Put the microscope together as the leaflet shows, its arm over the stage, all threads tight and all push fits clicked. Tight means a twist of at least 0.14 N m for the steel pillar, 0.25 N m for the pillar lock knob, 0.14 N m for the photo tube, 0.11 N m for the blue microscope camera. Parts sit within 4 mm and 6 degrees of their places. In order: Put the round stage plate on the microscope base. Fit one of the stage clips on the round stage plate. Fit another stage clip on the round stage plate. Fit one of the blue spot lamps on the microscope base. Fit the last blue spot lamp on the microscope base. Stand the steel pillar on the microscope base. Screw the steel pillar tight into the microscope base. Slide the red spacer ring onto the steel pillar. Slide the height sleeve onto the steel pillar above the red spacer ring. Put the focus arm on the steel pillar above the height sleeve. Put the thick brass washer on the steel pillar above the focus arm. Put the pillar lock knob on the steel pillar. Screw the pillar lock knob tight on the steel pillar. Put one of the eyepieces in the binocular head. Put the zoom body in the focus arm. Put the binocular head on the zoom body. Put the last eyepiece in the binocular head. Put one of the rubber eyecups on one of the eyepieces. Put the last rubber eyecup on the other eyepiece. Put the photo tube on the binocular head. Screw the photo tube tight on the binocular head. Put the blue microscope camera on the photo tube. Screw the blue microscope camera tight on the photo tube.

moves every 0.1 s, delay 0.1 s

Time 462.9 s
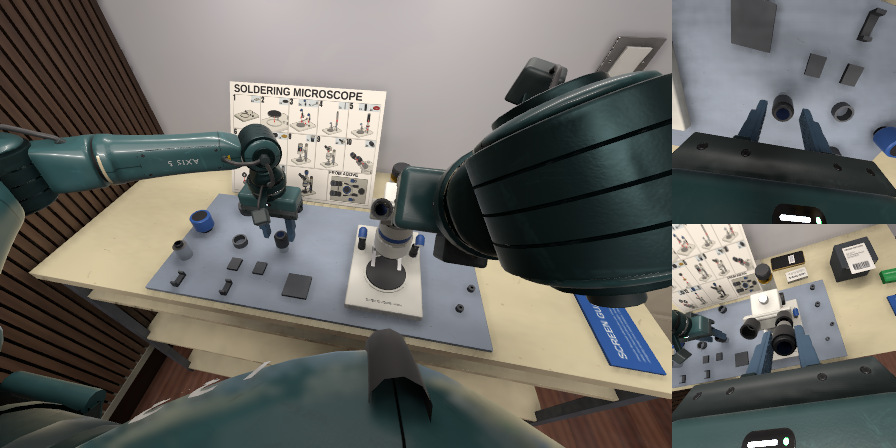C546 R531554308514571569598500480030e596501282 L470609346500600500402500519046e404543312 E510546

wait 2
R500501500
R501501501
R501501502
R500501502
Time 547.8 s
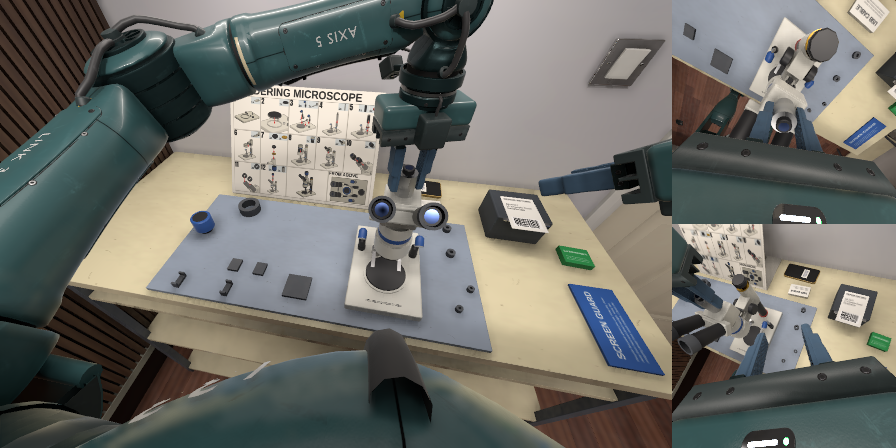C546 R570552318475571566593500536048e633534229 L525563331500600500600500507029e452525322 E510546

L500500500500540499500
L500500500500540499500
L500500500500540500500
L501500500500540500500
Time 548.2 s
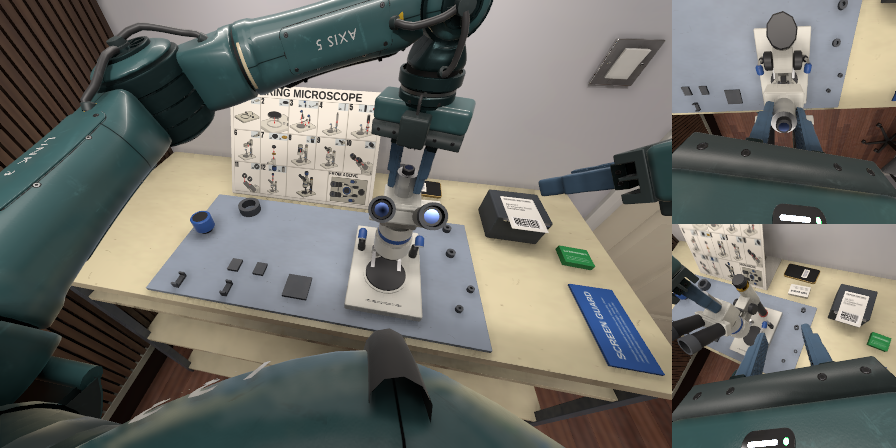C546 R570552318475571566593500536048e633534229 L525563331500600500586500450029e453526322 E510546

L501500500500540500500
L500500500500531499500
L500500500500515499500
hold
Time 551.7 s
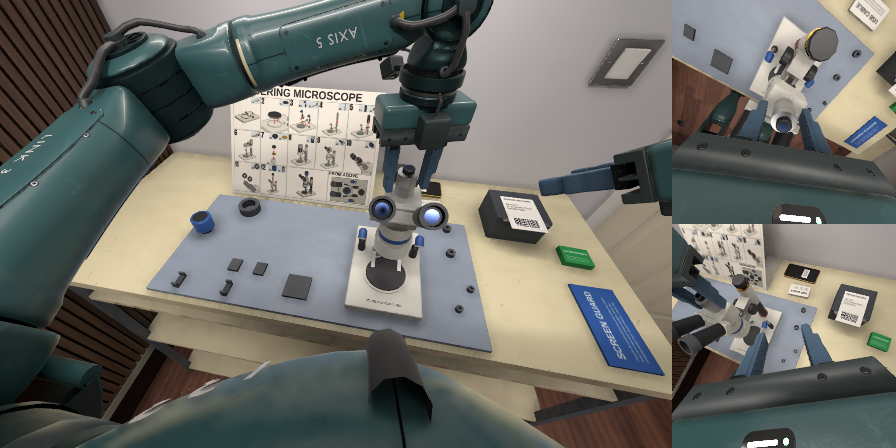C546 R570552318475571566593500536048e633534229 L525563331500600500598500520045e453525322 E510546

L500500499500469500500
L500500499500469500500
L500500500500469500500
L500500500500469500500
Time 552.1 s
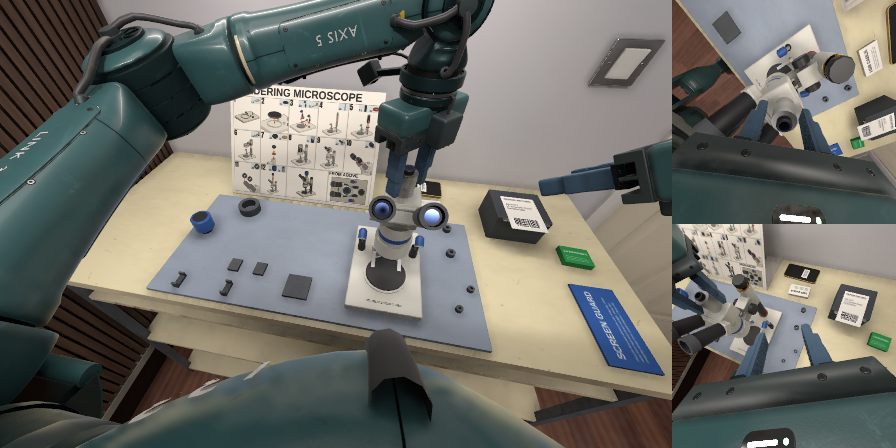C546 R570552318475571566593500536048e633534229 L525563330500600500578500562045e452524321 E510546

L500500500500469500500
L499500500500470500500
L499500501500470500500
L500500501500469500500
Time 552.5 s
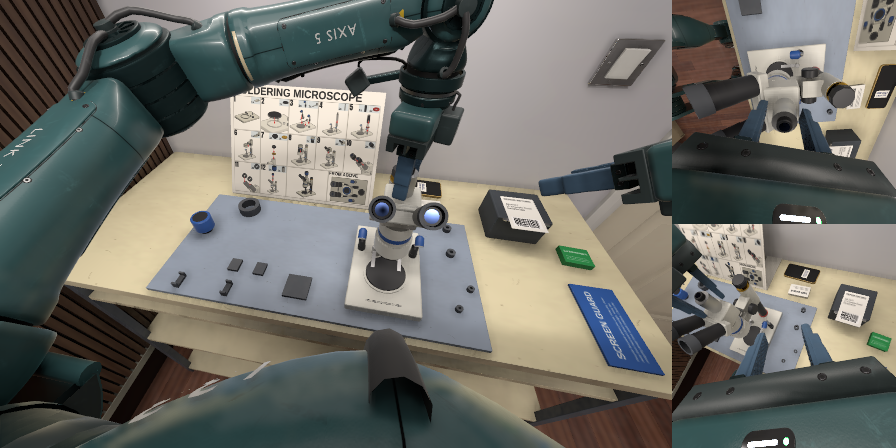C546 R570552318475571566593500536048e633534229 L525563330500600500543500590045e452523321 E510546

L500500500500469500500
L500500499500469500500
L500500500500469500500
L500500500500469500500
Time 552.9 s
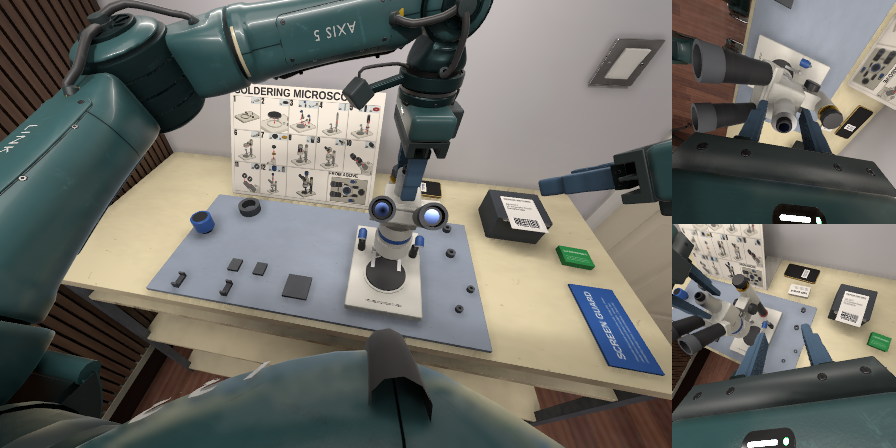C546 R570552318475571566593500536048e633534229 L525563330500600500497500600045e452522321 E510546

L500500500500470500500
L500500500500470500500
L500500500500476500500
L500500500500488500500
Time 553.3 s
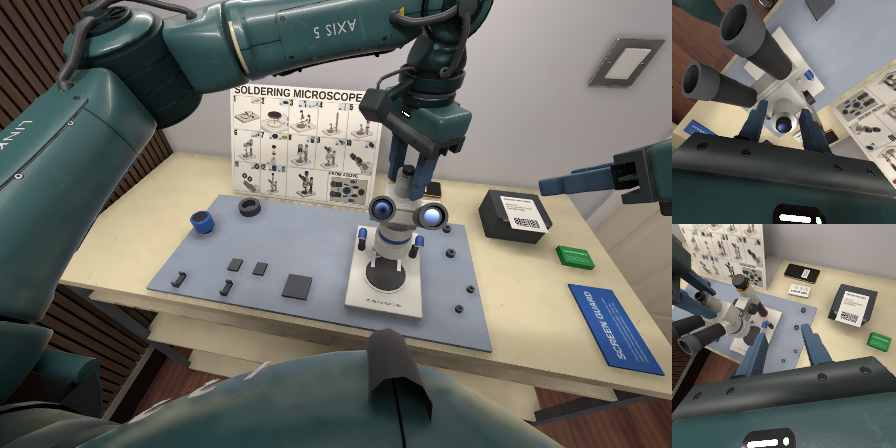C546 R570552318475571566593500536048e633534229 L525563330500600500454501589045e452521321 E510546

hold
L501500500
hold
hold
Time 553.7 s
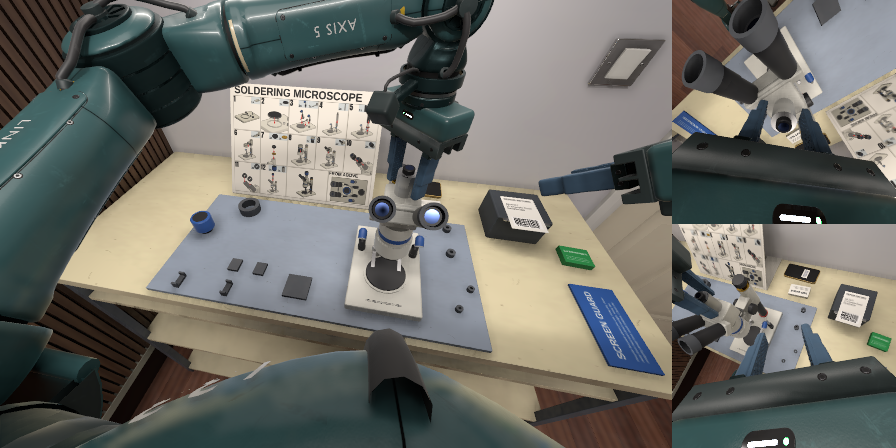C546 R570552318475571566593500536048e633534229 L526563331500600500449501586045e452520321 E510546

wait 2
L500500500500500500493
hold
L500500500500500500493
L500500500500500500493
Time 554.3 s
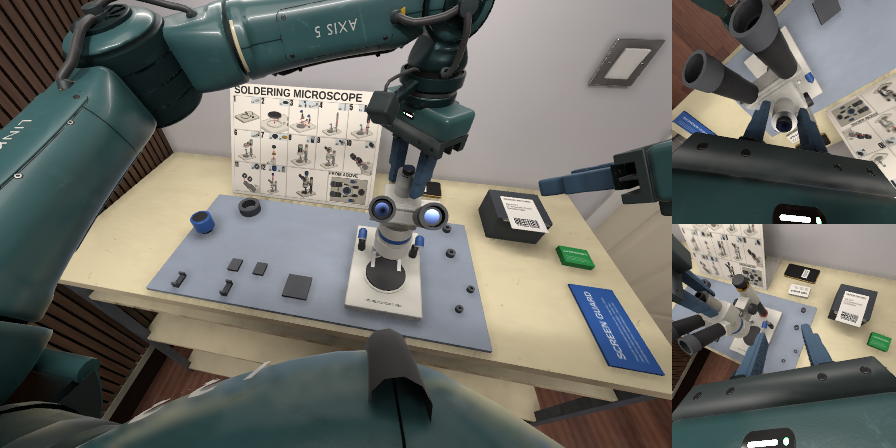C546 R570552318475571566593500536048e633534229 L526563331500600500449501586034e452520321 E510546

L500500500500500500493
L500500500500500500493
hold
hold
L500500500500500500493
L500500500500500500504
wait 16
L500500500500509500500
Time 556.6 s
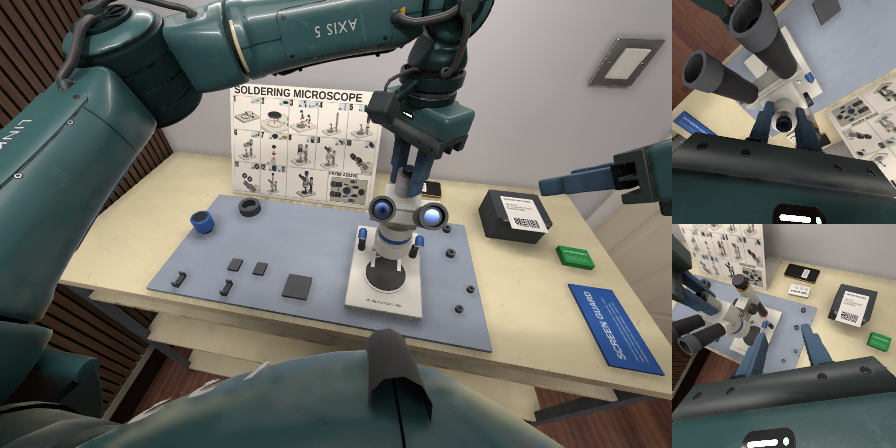C546 R570552318475571566593500536048e633534229 L526563331500600500449501586029e452520321 E510546

L500500500500525500500
L500500500500536500500
L500500500500539500500
L500500500500540500500
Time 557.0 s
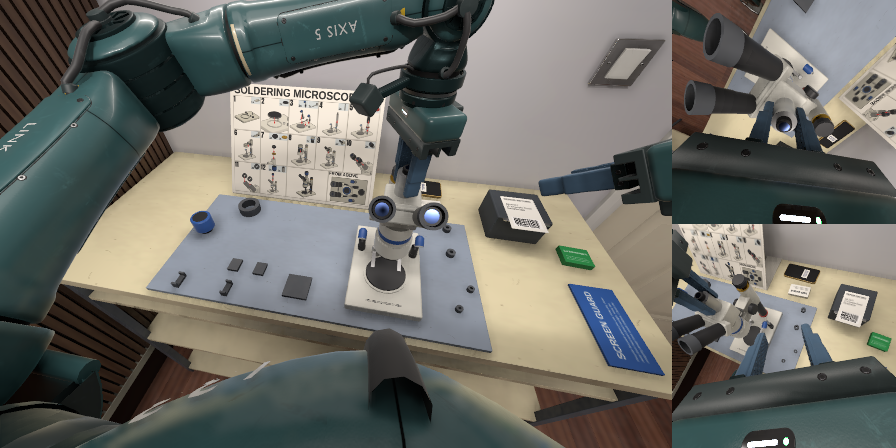C546 R570552318475571566593500536048e633534229 L525563330500600499485501599029e452522321 E510546

L500500500500540500500
L500500500500540500500
L500500500500540500500
L500500500500540499500
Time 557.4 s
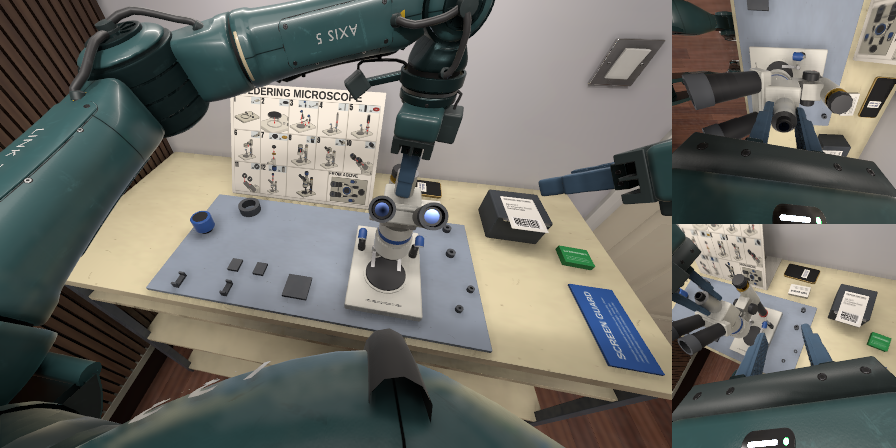C546 R570552318475571566593500536048e633534229 L525563330500600500544500590029e452523321 E510546

L500500500500540499500
L500500500500540500500
L500500500500540500500
L500500500500539500500
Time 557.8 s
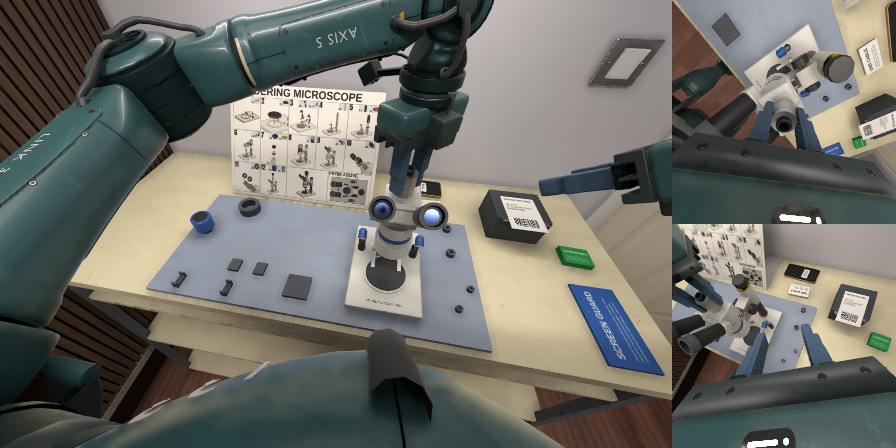C546 R570552318475571566593500536048e633534229 L525564331500600500587500549029e452525322 E510546

L500500500500539500500
L500500500500540500500
L500500500500540500500
L500500500500540500500
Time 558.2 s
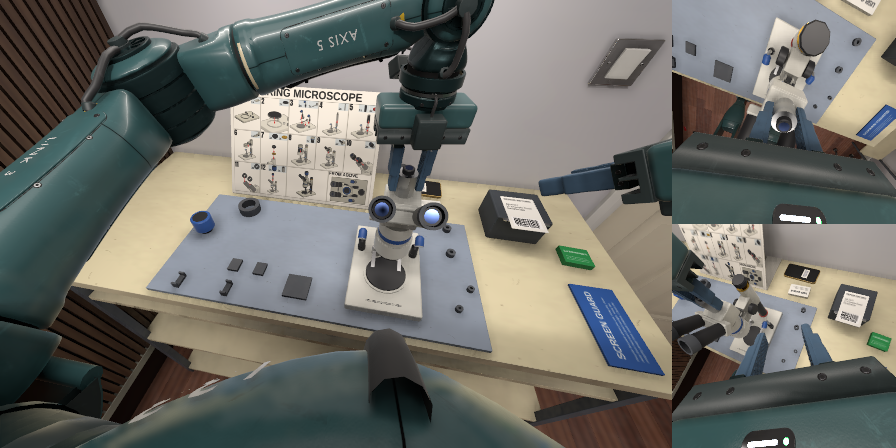C546 R570552318475571566593500536048e633534229 L525564331499600500600501492029e453526322 E510546

L500500500500540500500
L500500500500540500500
L500500500500540500500
L500500500500540499500
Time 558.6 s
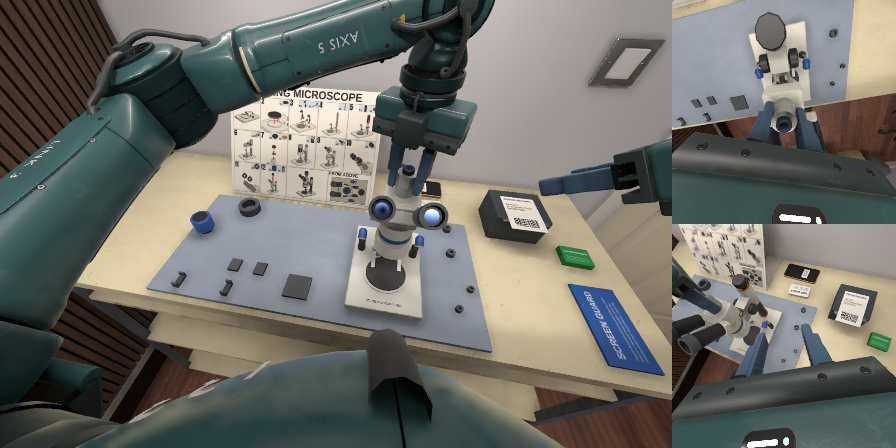C546 R570552318475571566593500536048e633534229 L525564331499600500578501437029e453527322 E510546

L500500500500531499500
L500500500500515500500
hold
hold
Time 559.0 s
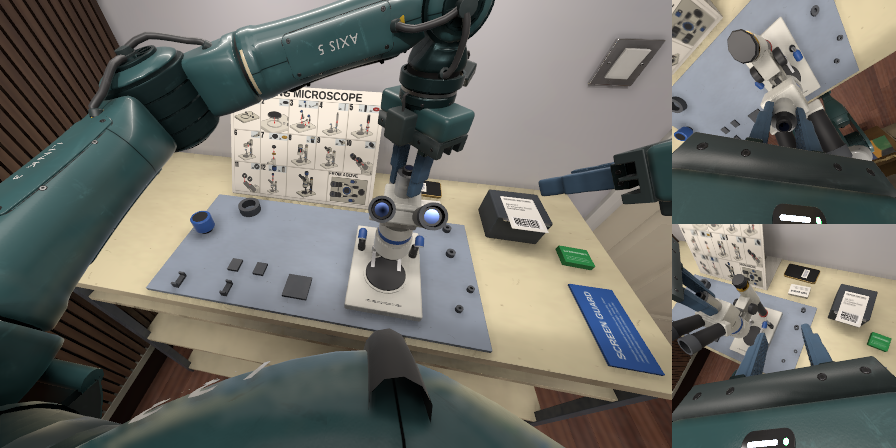C546 R570552318475571566593500536048e633534229 L525564331500600501551501414029e453528322 E510546

L500500500500500500516
hold
hold
hold
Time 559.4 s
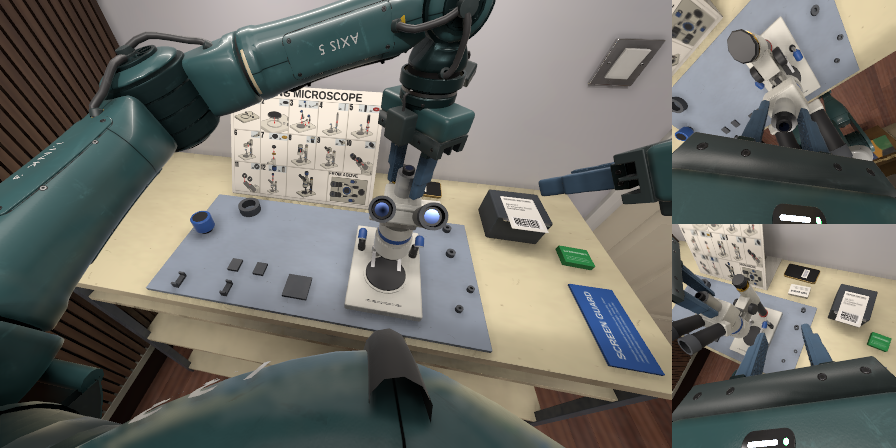C546 R570552318475571566593500536048e633534229 L525564331499600501551501414045e453528322 E510546

hold
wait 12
L500500500500493500500
L500500500500481500500
L500500500500472500500
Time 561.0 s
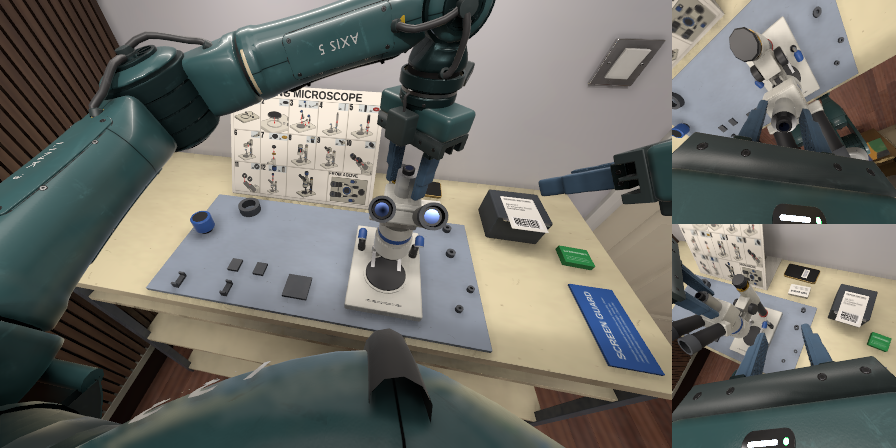C546 R570552318475571566593500536048e633534229 L525564331499600501558501418045e453528322 E510546

L500500500500469500500
L500500500500469500500
L500500500500469500500
L500500500500469500500
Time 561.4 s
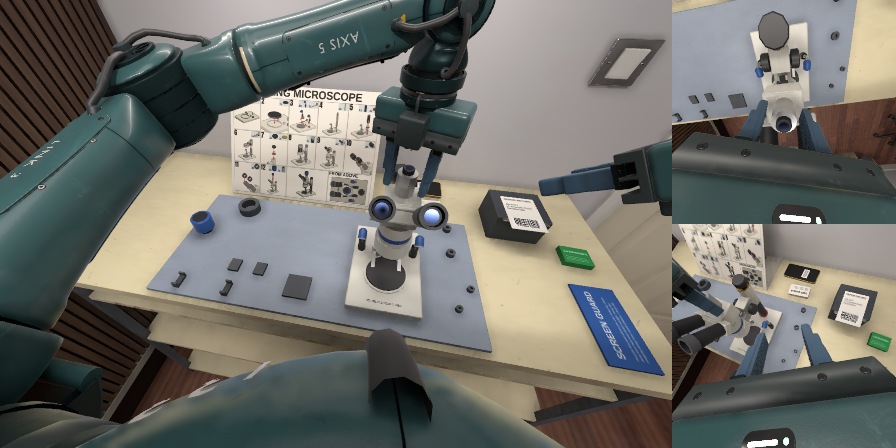C546 R570552318475571566593500536048e633534229 L525564331499600500588501452045e453527322 E510546

L500500500500469500500
L500500500500469500500
L500500500499470500500
L500500500499470500500
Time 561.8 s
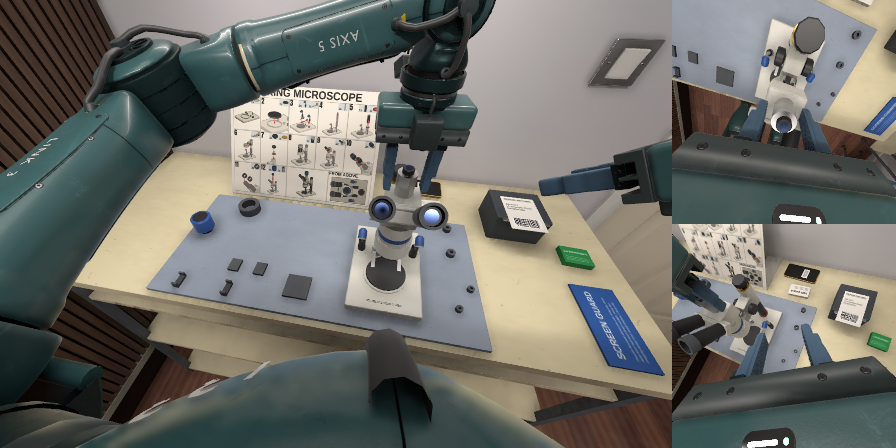C546 R570552318475571566593500536048e633534229 L525564331499600500600501497045e453527322 E510546

L500500501500469500500
L500500501500469500500
L500500500500469500500
L500500500500469500500
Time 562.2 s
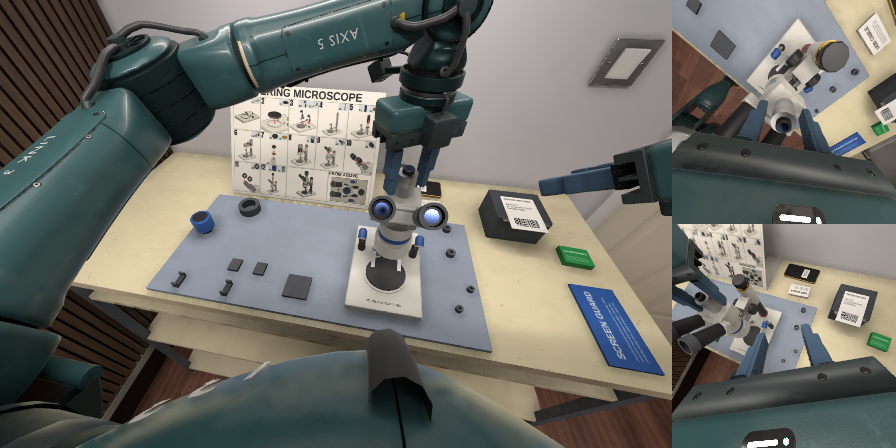C546 R570552318475571566593500536048e633534229 L525564331499600499591501542045e453526322 E510546

L500500499500469500500
L500500499500469500500
L500500500500469500500
L500500500500470500500
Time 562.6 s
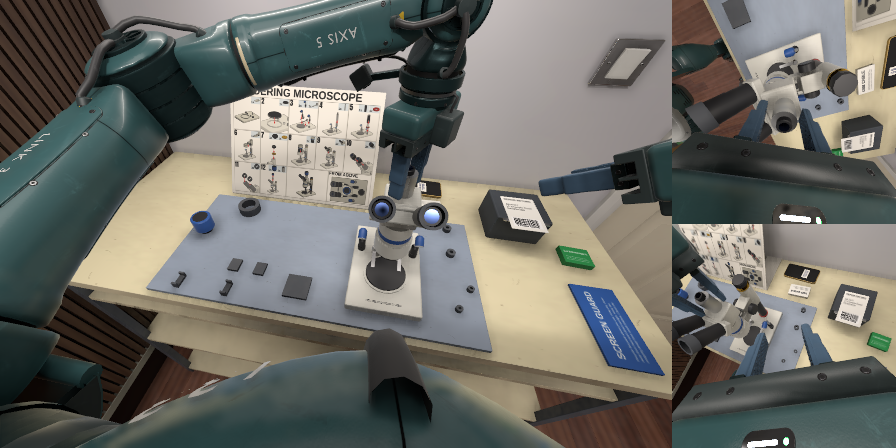C546 R570552318475571566593500536048e633534229 L525564330500600499562501578045e453525322 E510546

L500500500500470500500
L500500500500469500500
L500500500500469500500
L500500500500469500500
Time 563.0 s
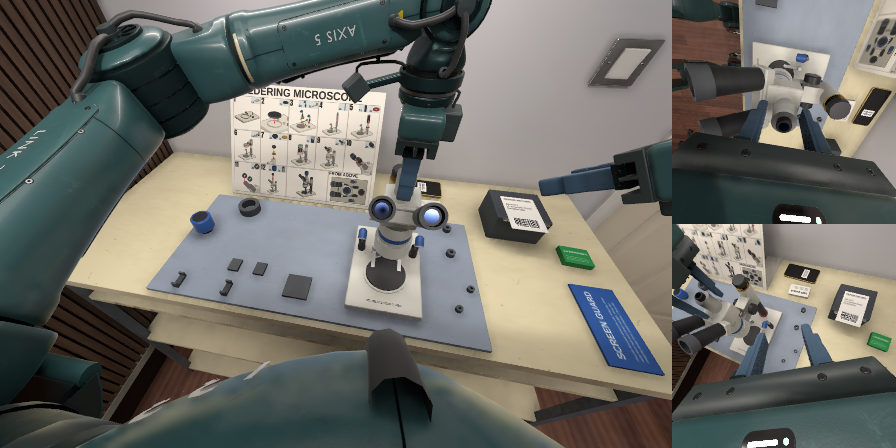C546 R570552318475571566593500536048e633534229 L525564330500600499521501598045e452524321 E510546

L500500500500469500500
L500500500500469500500
L501500500500469500500
L501500500500469500500
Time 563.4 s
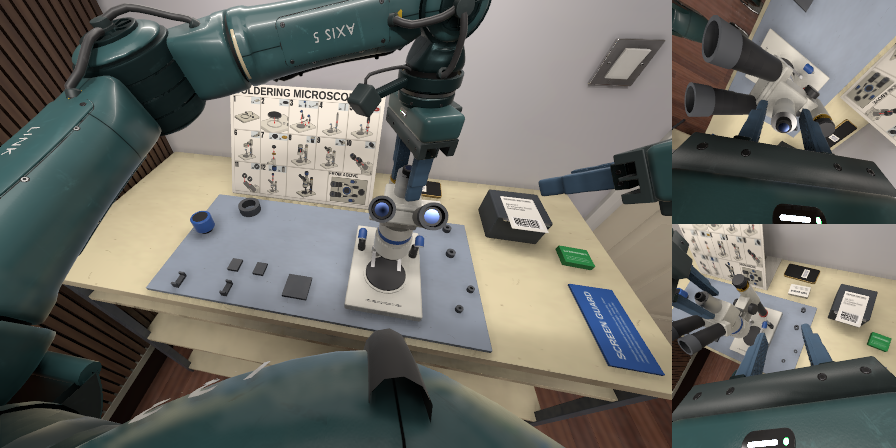C546 R570552318475571566593500536048e633534229 L525564330501600499474501597045e452523321 E510546

L500500500500477500500
L499500500500489500500
hold
hold
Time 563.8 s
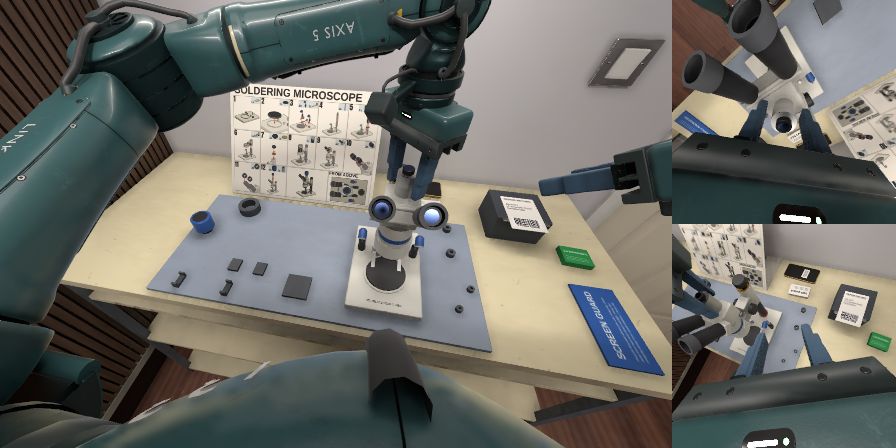C546 R570552318475571566593500536048e633534229 L525564331501600499449501586045e451522321 E510546

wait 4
L501500500500500500493
hold
L500500500
L499500500500500500493
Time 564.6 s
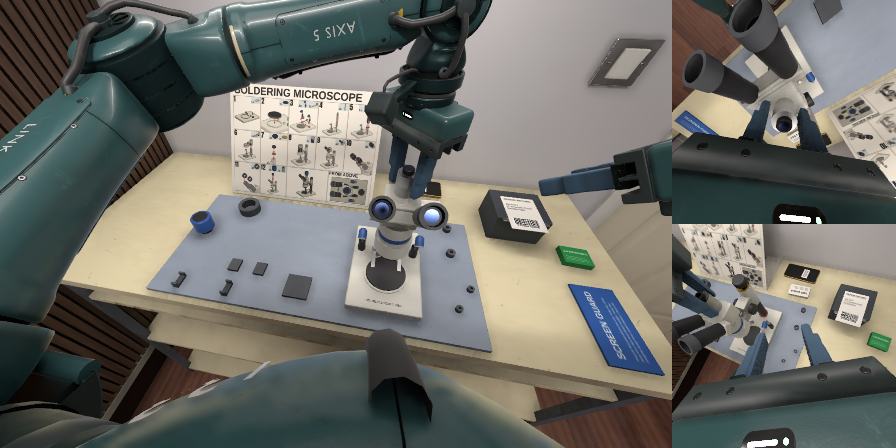C546 R570552318475571566593500536048e633534229 L526564330501600499449501586038e452522321 E510546

hold
L500500500500500500493
hold
hold
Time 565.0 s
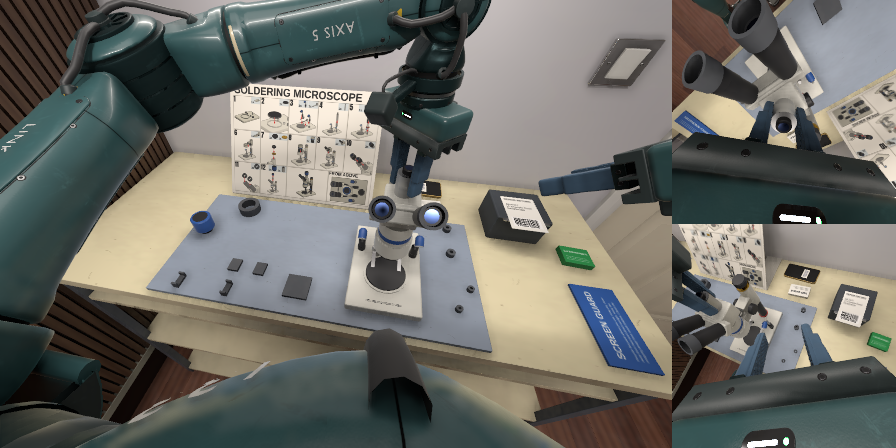C546 R570552318475571566593500536048e633534229 L525564331501600499449501586029e451522321 E510546

hold
L500500500500500500493
L500500500500500500504
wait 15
L500500500500509500500
L500500500500525500500
L500500500500536500500
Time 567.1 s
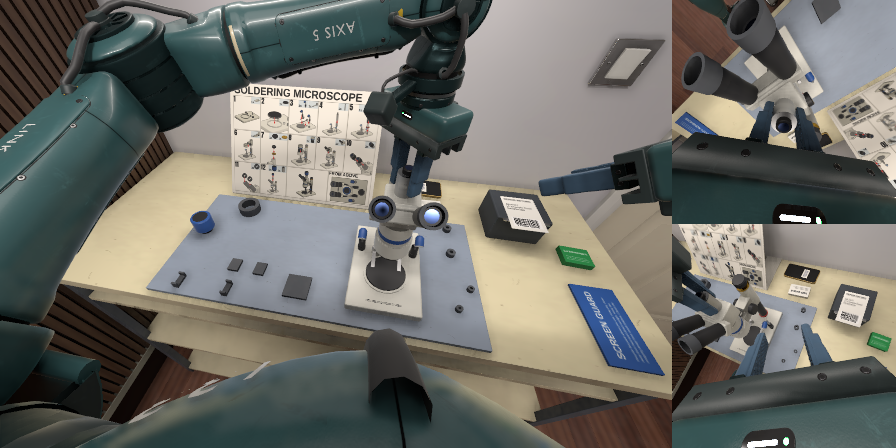C546 R570552318475571566593500536048e633534229 L525564330501600499454501589029e451522321 E510546

L500500500500539500500
L500500500500540500500
L501500500500540500500
L501500500500540500500
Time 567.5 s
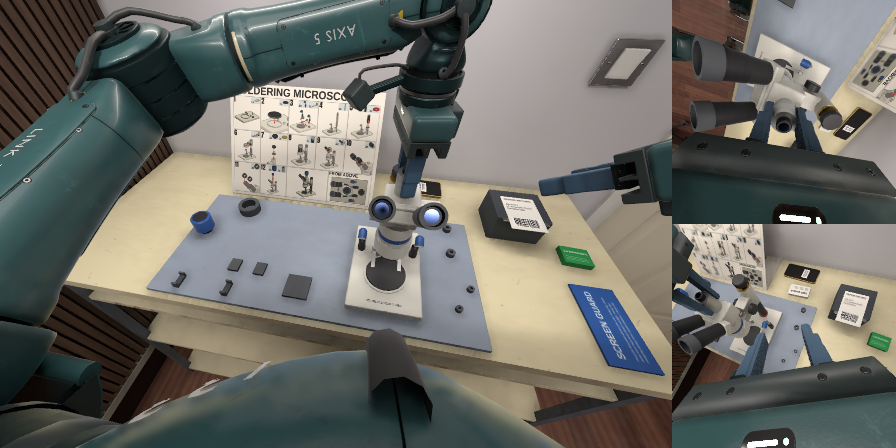C546 R570552318475571566593500536048e633534229 L525564330500600499508501600029e452524321 E510546

L500500500500540499500
L500500500500540499500
L500500500500540500500
L501500500500540500500
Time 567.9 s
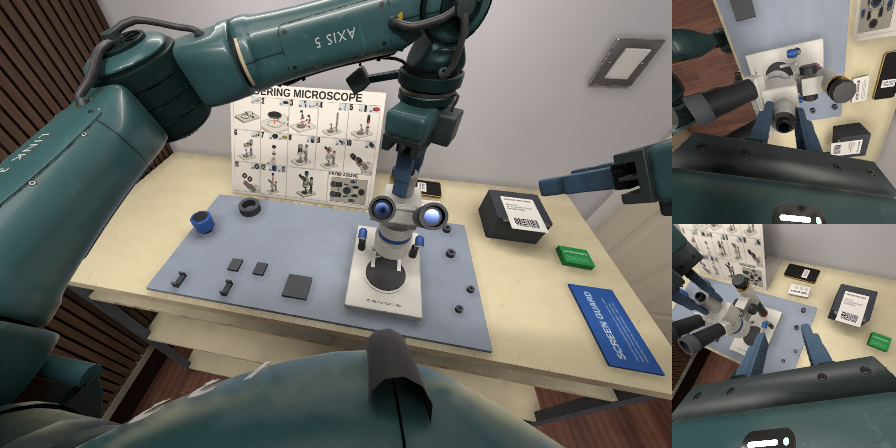C546 R570552318475571566593500536048e633534229 L525564331500600499563500578029e452525322 E510546

L500500500500539500500
L500500500500539500500
L500500500500540500500
L500500500500540500500
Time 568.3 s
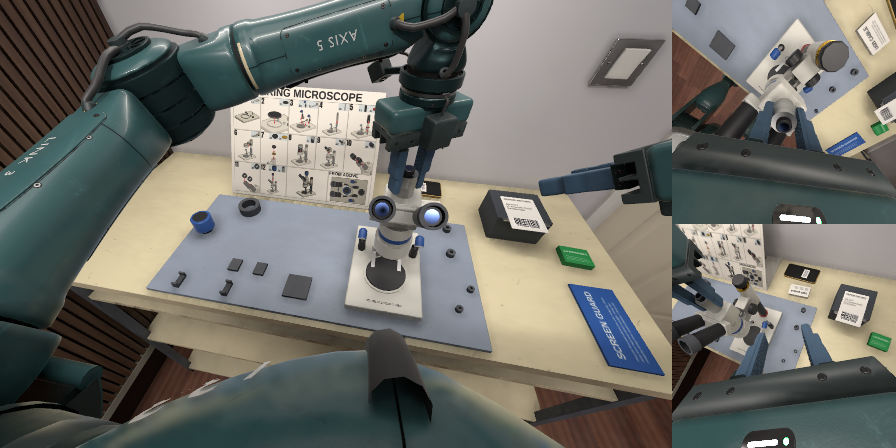C546 R570552318475571566593500536048e633534229 L525564331499600499596501529029e453526322 E510546

L501500500500540500500
L501500500500540500500
L500500500500540500500
L500500500500540500500
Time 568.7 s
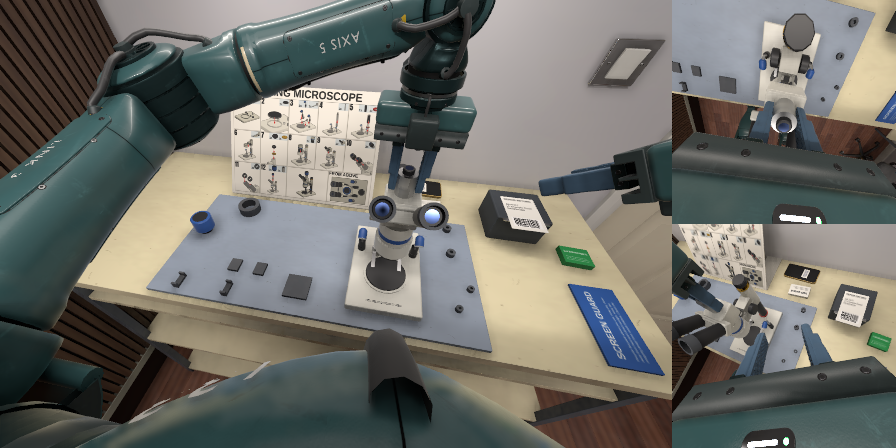C546 R570552318475571566593500536048e633534229 L525564331499600500595501470029e454527322 E510546

L500500500500540500500
L501500500500540500500
L501500500500531499500
L500500500500515499500
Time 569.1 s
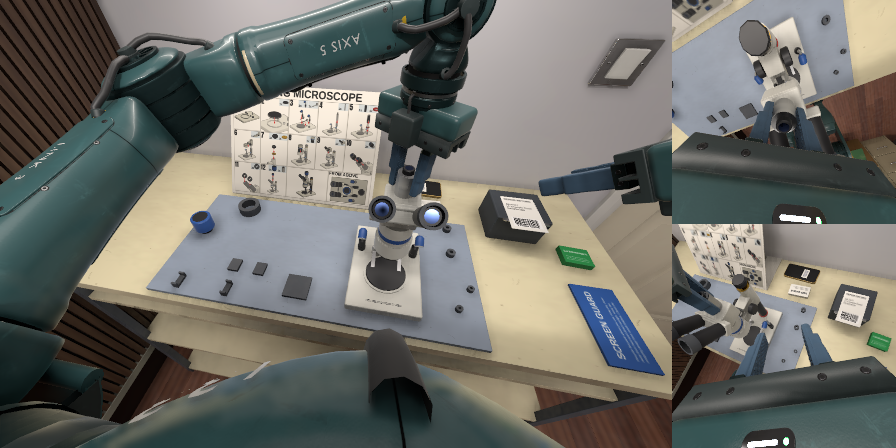C546 R570552318475571566593500536048e633534229 L525564331499600501562501421029e454528322 E510546

hold
hold
L500500500500500500516
hold
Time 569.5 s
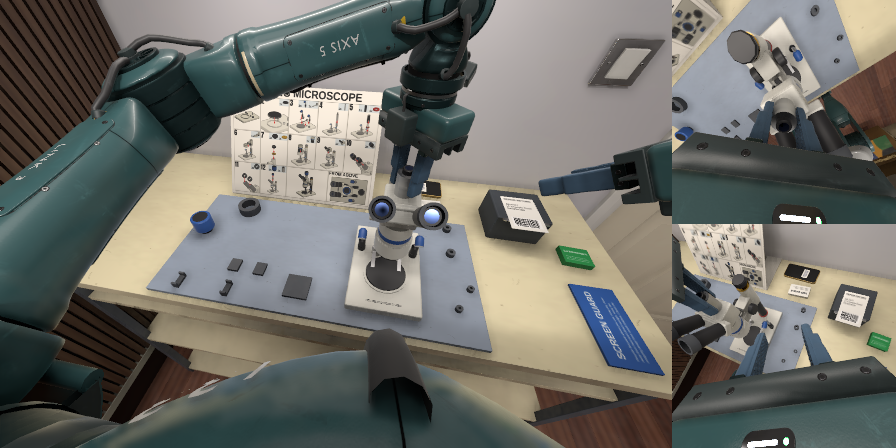C546 R570552318475571566593500536048e633534229 L525564331499600501551501414029e454529322 E510546

hold
hold
hold
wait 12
L500500500500493500500
